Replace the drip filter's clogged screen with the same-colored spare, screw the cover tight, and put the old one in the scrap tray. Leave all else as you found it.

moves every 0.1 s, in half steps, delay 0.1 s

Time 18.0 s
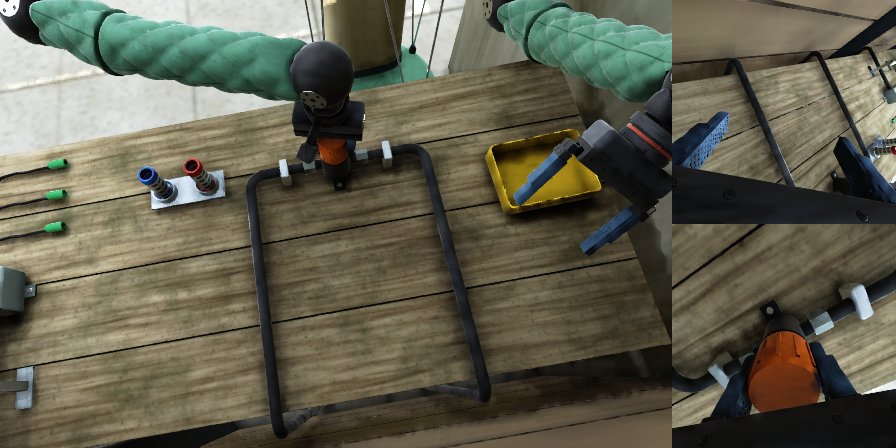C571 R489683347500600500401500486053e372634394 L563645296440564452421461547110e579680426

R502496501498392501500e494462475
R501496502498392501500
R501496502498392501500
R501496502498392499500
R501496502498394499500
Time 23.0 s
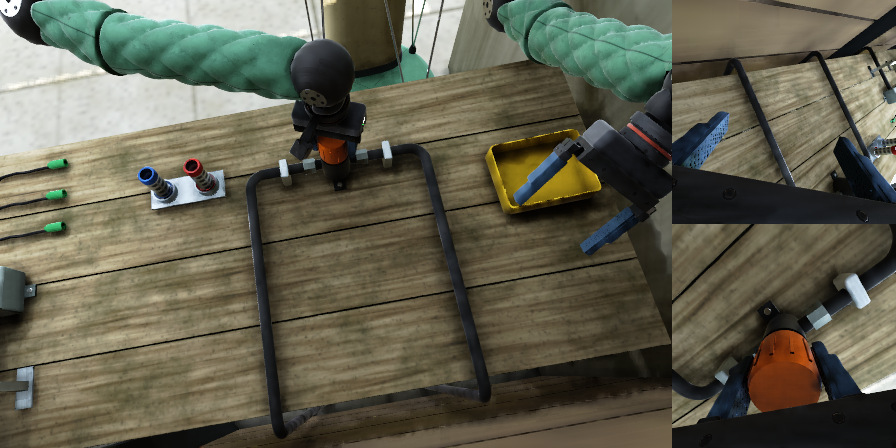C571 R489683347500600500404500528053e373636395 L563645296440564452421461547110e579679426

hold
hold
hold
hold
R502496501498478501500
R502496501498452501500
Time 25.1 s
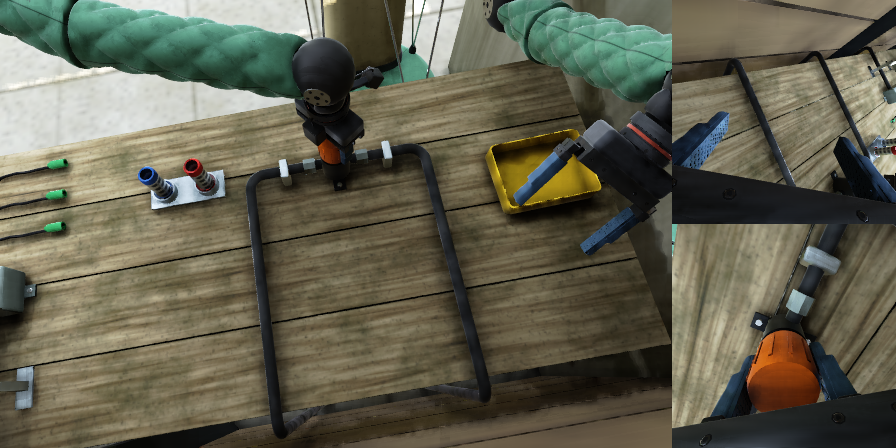C571 R489683347500600500584500445053e369613382 L563645296440564452421461547110e579680426

R502492501500388500500
R502492501500388500500e503470482
R502490501500390500500e503468482
R502488501500390500500
R502488501500392500500
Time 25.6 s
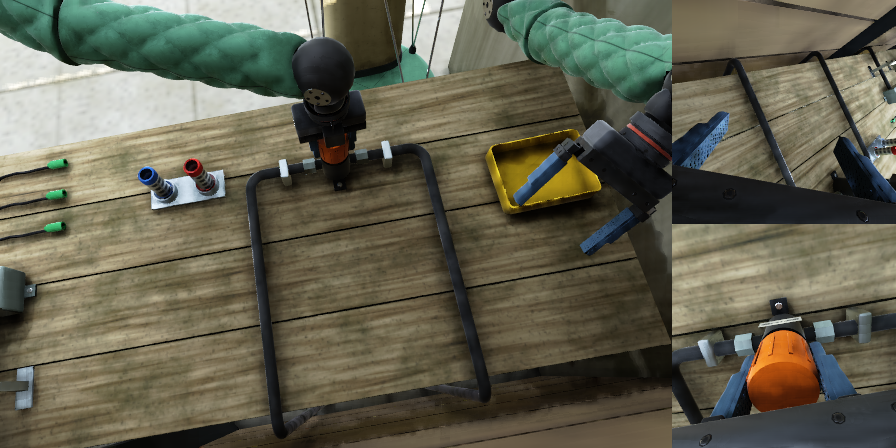C571 R489682347500600500587500549053e369606379 L563645296440564452421461547110e579679426

R502486501500404500500
R502486501500424500500
R501492502500456500500
hold
hold
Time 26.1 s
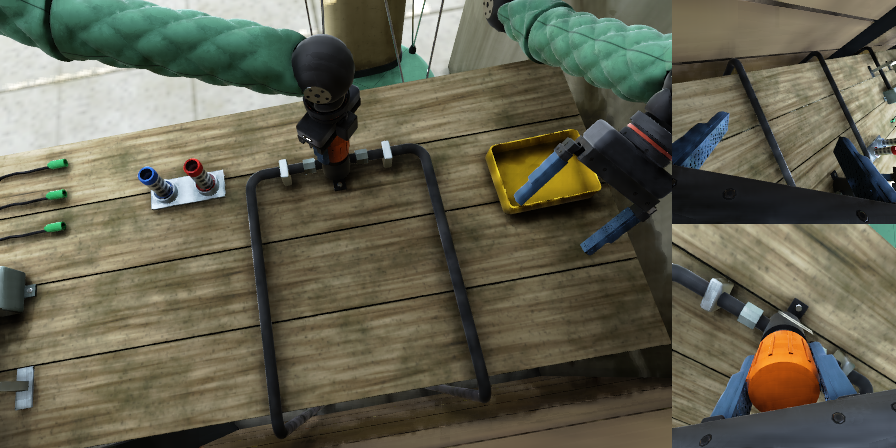C571 R489681347500600500557500582053e369602378 L563645296440564452421461547110e579679426

hold
R503488503 L489500514499502498460
R503476503 L471504528498504494500
R501456502500508500500 L444510550497508489500
R498440501500516500500 L422512567495512485500
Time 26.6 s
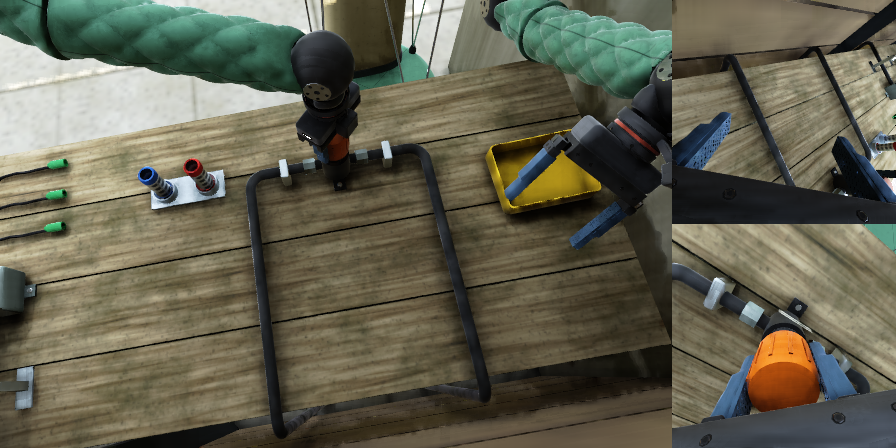C571 R488675347501600500560500580053e368600378 L555647302442567453421467551074e577682430

R493434496500526500500 L409516578496514480500e482524543
R484440488500534500500 L402516582496516480500e484522543
R462462470501534502500 L403518581496516480500e485520540
R441484449501532502500 L405518581497516482500e484518538
R425498437500532500500 L403518581499516482500e483516534
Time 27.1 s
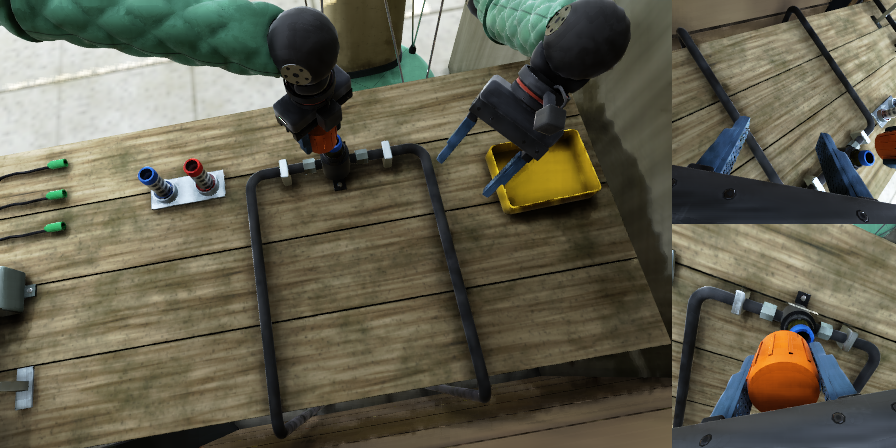C571 R481665341500600500578500562053e363595381 L532651321448574457423481561070e573688443

R419502433500530500500 L402518582499516482500e483512532
R418502435500530500500 L400518583499518482500e483510528
R422502436498530501500 L403518581499518482500e484508524
R422502436498530501500 L405522581499518484500e482508522
R422500434498528501500 L408528576499518484500e476508524
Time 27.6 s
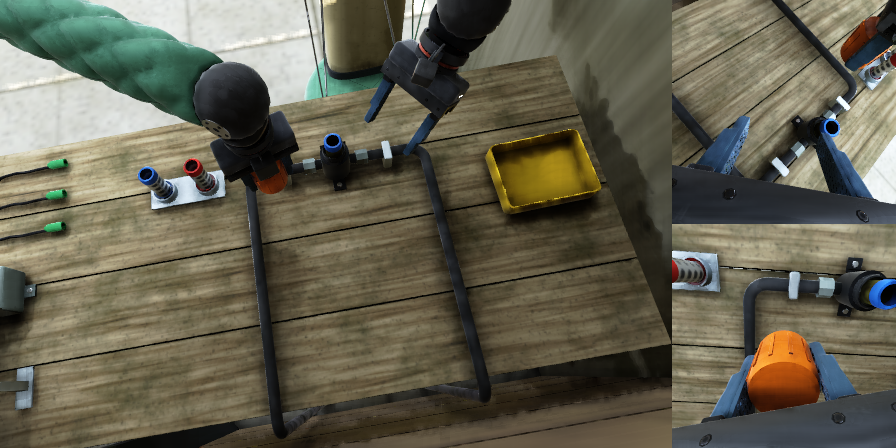C571 R459667323501600500592499539053e354591389 L506657342456582463431495572070e569692452

R422500436498528501500 L424538559498514488500e463508530
R422502436499530502500 L439546539500510492500
R423508438501532502500 L464542519501506496500
R428514440500532500500 L485530505
R441528451498534501500 L498516499
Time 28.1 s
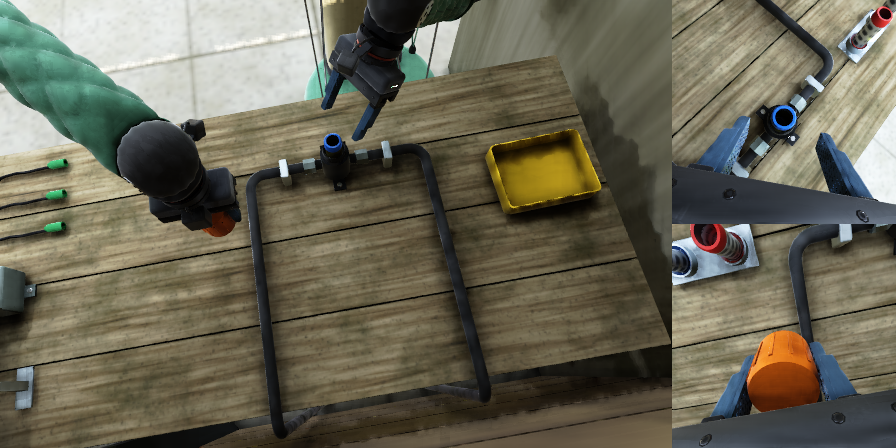C571 R439669306500600501599500512053e351589393 L492667350459585466437500577070e564694460

R455544463498536501500e508512493
R473558481498538501500
R484564490498538501500
R493570498500536500500
R500568500500532500500
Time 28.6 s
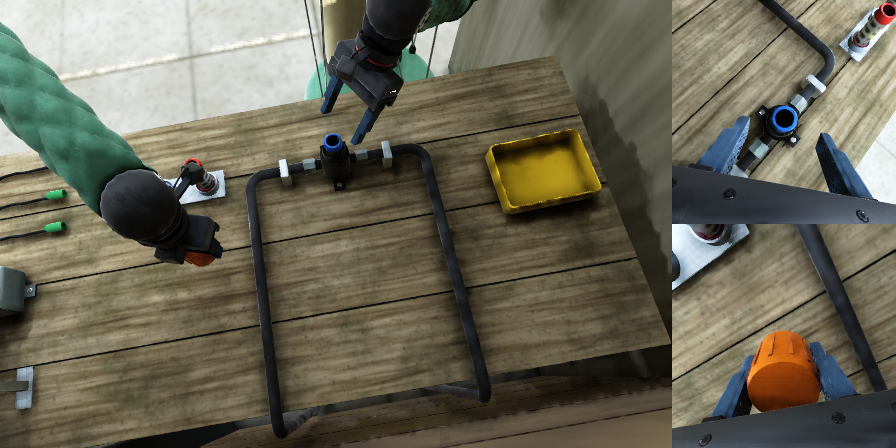C571 R431685300500600500598500479053e352594393 L492668350459585466437500577070e564694460

R503554503500524500500
R503532503498516501500
R501512502
hold
hold
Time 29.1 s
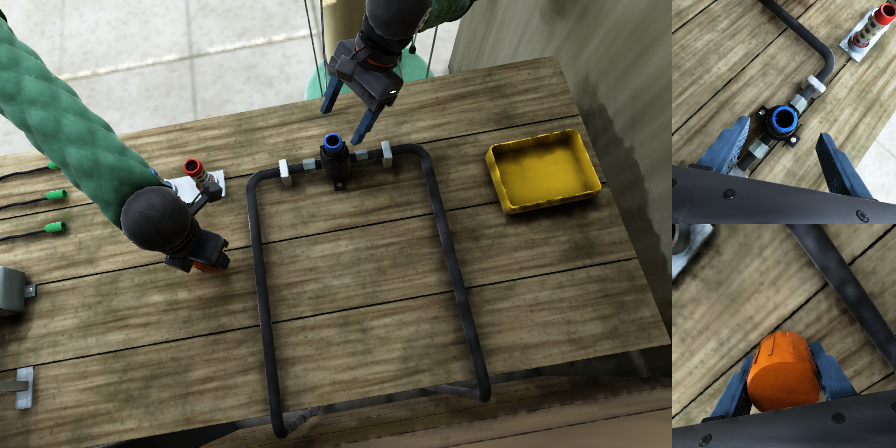C571 R431694300500600500594500466053e354597392 L492668350459585466437500577070e564694460

hold
hold
hold
L503496503
L504494505
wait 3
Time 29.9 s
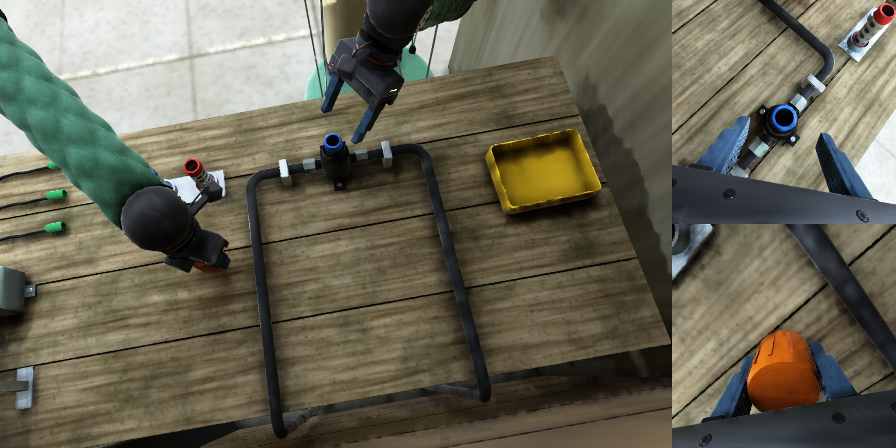C571 R431694300500600500594500467053e354597392 L492668351459585466437500577070e564694460

R501504504
R501512504
R501522504
R501526502500502500500
R502522501
R502514501
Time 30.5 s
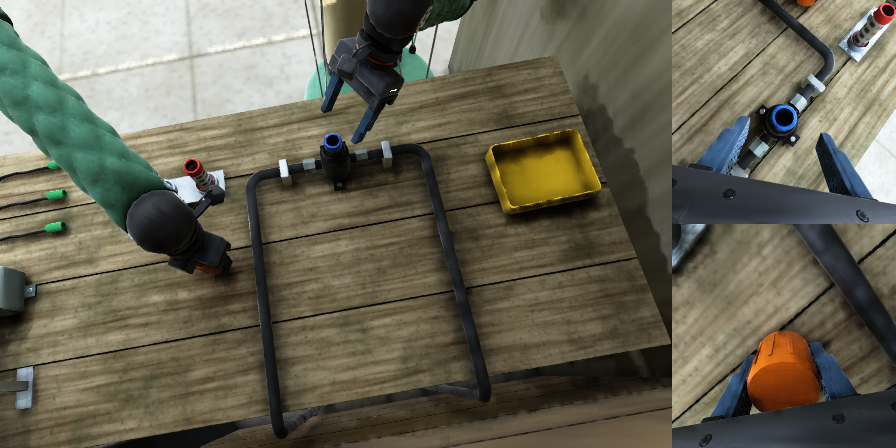C571 R431699301500600500594500466053e355600391 L492668351459585466437500577070e564694460

R501508502
R501504504501500502511
hold
R501500504500500500500
hold
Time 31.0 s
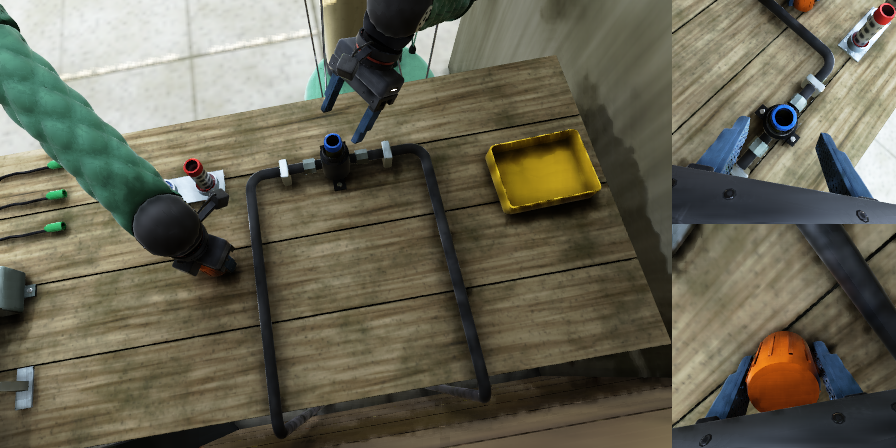C571 R431702301500600500594501466064e356601391 L492668351459585466437500577070e564694460

R501496502
hold
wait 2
R501482502500508500506
R501464502500520500500
R502438501500538500500
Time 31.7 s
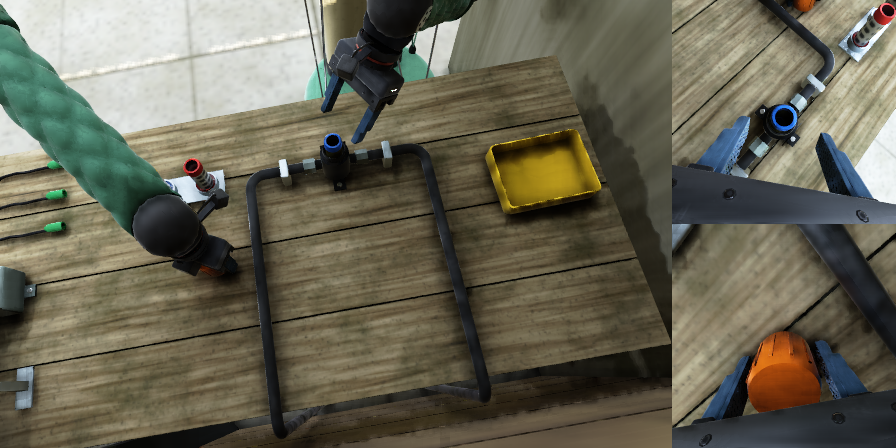C571 R431699300500600500592500460070e355600392 L492668350459585466437500577070e564694460

R503418503500552500500
R500404506498566501500
R493402512496574499500e479468515
R487418527493578498500e472468525
R477430536490584495500
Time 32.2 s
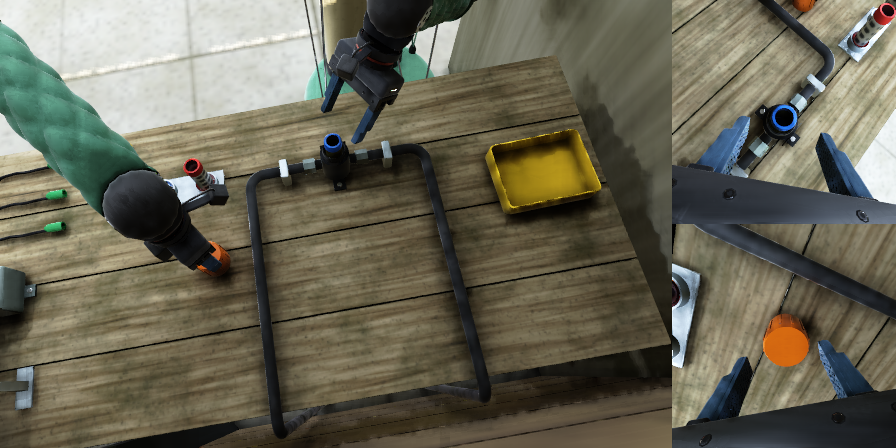C571 R430677303500600497554498416070e349591397 L492668351459585466437500577070e564694460

R469452549487586491500
R465466557484586490500
R462476562483582486500
R461478566483584484500
R460482567482584480500
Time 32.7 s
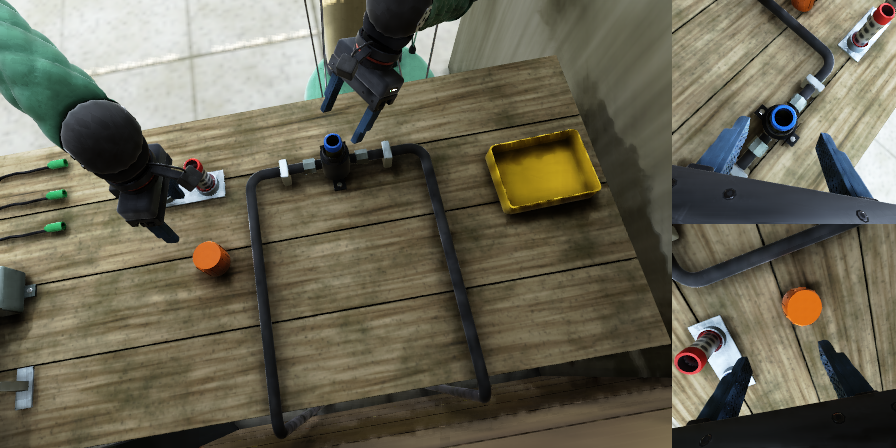C571 R421669315503599484489484402070e335583416 L492668351459585466437500577070e564694460

R461482564483582478500
R457482565484582474500
R461482564485580471500
R459486565484580469500
R461490564486578467500
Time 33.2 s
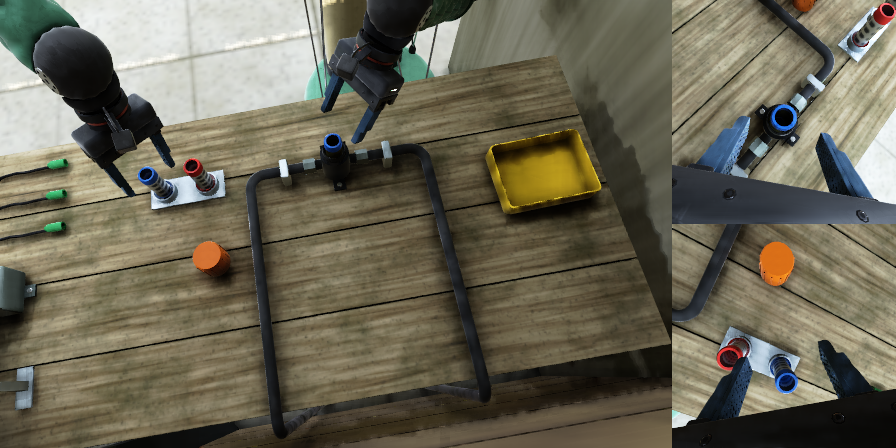C571 R411665331505594466423482439070e326568438 L492668351459585466437500577070e564694460

R464508555486572467500
R469524543489562470500
R484532522494538479500
R494528508
R502516499
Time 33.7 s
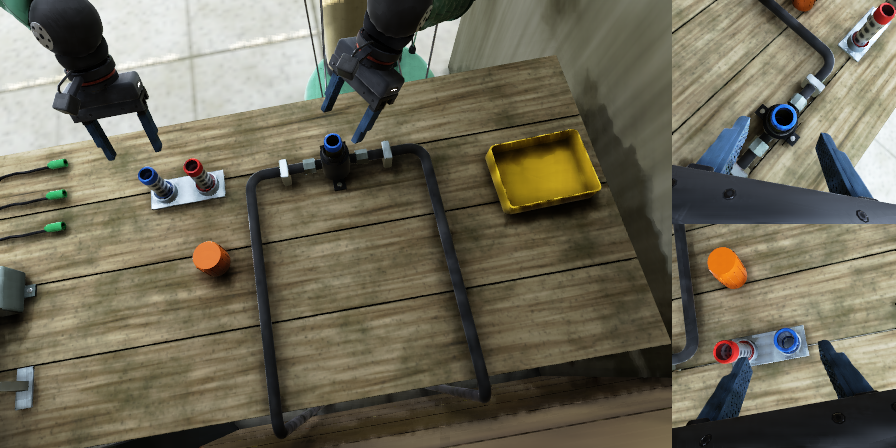C571 R403671341507589454401500485070e324561447 L492668351459585466437500577070e564694460

hold
hold
hold
hold
R503506497498500501500 L498506499
